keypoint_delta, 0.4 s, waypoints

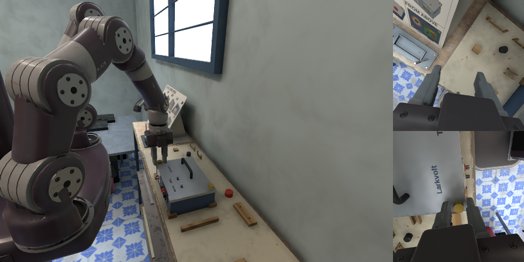R -124 394 655, 1 100 0, -90 1 -44, 28. L -165 329 888, 21 95 23, 73 1 -69, 60. Base. Camera 1336, 2 38 93, 100 -5 0

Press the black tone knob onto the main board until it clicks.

R511473456515491537515503521 L539518489498497499525498495
